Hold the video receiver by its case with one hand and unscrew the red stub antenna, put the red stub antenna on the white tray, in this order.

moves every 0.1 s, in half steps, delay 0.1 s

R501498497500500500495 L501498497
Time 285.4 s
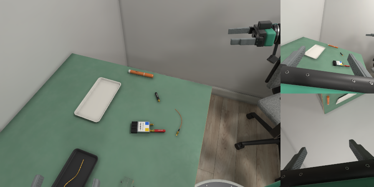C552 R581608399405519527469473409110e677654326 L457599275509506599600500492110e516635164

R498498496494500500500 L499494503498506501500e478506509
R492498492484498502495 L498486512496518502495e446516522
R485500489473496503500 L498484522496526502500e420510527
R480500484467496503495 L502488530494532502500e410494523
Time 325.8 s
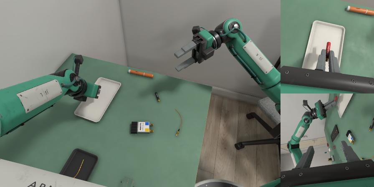C552 R527612370414524455517597519070e635644341 L449646368518584552595500469009e435544265

hold
hold
hold
hold
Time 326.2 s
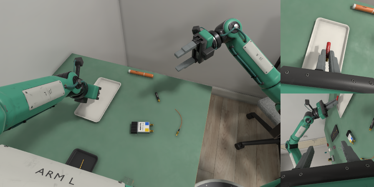C552 R527612370414524455517597519070e635644341 L449647368516584552595500470009e436544265

hold
L504498500
hold
hold
hold
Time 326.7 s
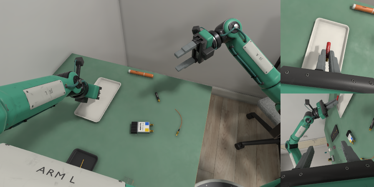C552 R527612370414524455517597519070e635644341 L449647368516584552595500470009e436544266

L500512494
L497528488
L496534486
L497532488
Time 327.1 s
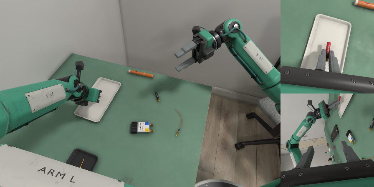C552 R527612370414524455517597519070e635644341 L448653367516584552595500470009e435547266

L499524492500498500500
L500514494
L500504496
L501500497
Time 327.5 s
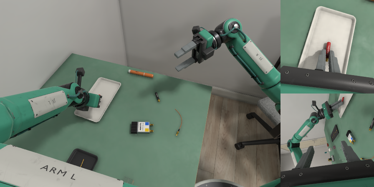C552 R527612370414524455517597519070e635644341 L448657366516584552596500471009e435549267

hold
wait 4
L501496497
hold
hold
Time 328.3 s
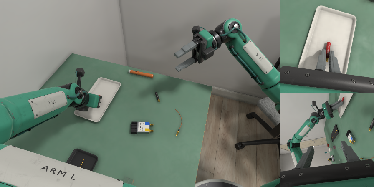C552 R527612370414524455517597519070e635644341 L447657366516584552596500471009e434549267

hold
L504496498502500499514
L504494500
L504480498501502502500
L502458495501502502516
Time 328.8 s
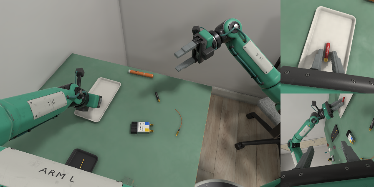C552 R527612370414524455517597519070e635644341 L447656366516584552596500471023e434549266

L501436487500500500500
L498420479500500500515
L496410474500500500500
L495410472500500500516e500482437
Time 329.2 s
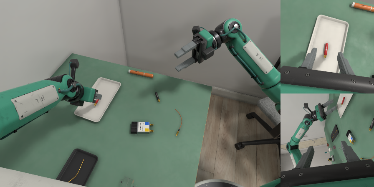C552 R527612370414523455517597519070e635644341 L447641362516583553595501470054e435543258

L496424476
L497444482
L501470491
L501488497
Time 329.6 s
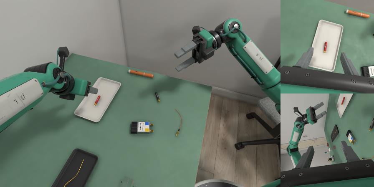C552 R527612370414524455517597519070e635644341 L445627358516583553595501470070e435539245

L501496497
hold
hold
hold
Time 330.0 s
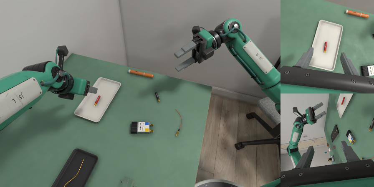C552 R527612370414524455517597519070e635644341 L445627358516583553595500470070e435539245

hold
hold
hold
hold
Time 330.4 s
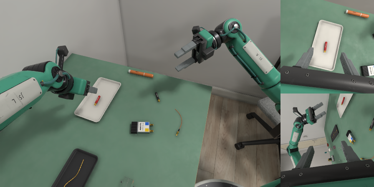C552 R527612370414524455517597519070e635644341 L445627358516583553595500470070e435539245

hold
hold
hold
hold
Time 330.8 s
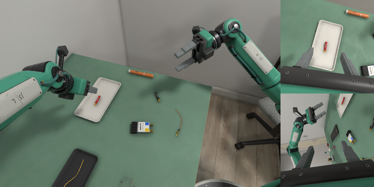C552 R527612370414524455517597519070e635644341 L445627358516583553595500470070e435539245

done
